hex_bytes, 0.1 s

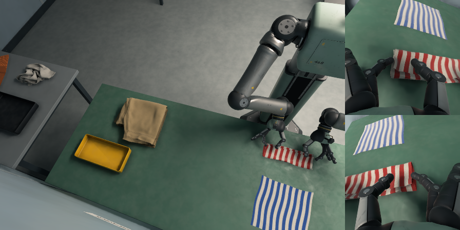R 431 1231 441, -22 57 -79, -91 16 37, 38, tips 0 -29 145, 23 103 129, 0 27 147, -23 98 133. L 627 1232 369, -34 58 -74, -94 -17 30, 38, tips 0 28 145, 23 -103 129, 0 -27 147, -23 -103 129. Base. Camera 1280, -9 88 47, 100 10 0

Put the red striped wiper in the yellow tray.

81E7FD7FB7EF78A808B1C8008008008008008008008008008008008008178077FF81677D7F9B25800800800800800800800800800800800800800800800
